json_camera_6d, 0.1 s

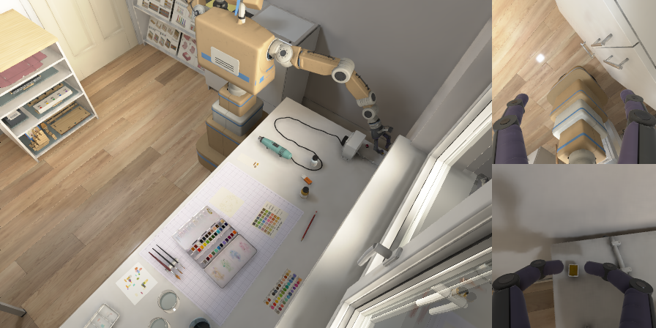R 741 -72 1706, 45 84 32, -75 55 -38, 26, tips 0 -21 130, 0 21 131. L -162 -919 2069, -2 55 84, 98 -17 14, 126, tips 0 75 146, 0 -74 147. Base. Camera 1406, 2 -55 -84
{"right": {"position": [0.741, -0.072, 1.706], "rotation": [0.489, 0.068, -0.870, -0.748, 0.546, -0.378], "gripper": 0.026, "thumb": [0.000, -0.021, 0.130], "index": [0.000, 0.021, 0.131]}, "left": {"position": [-0.162, -0.919, 2.069], "rotation": [-0.220, -0.818, 0.531, 0.975, -0.172, 0.140], "gripper": 0.126, "thumb": [0.000, 0.075, 0.146], "index": [0.000, -0.074, 0.147]}, "base": [0.000, 0.000, 0.000]}

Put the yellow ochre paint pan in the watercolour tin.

{"right": {"position": [0.742, -0.065, 1.716], "rotation": [0.485, 0.063, -0.872, -0.747, 0.548, -0.376], "gripper": 0.026, "thumb": [0.000, -0.021, 0.130], "index": [0.000, 0.020, 0.131]}, "left": {"position": [-0.161, -0.919, 2.069], "rotation": [-0.220, -0.818, 0.531, 0.975, -0.171, 0.140], "gripper": 0.126, "thumb": [0.000, 0.075, 0.146], "index": [0.000, -0.074, 0.147]}, "base": [0.000, 0.000, 0.000]}
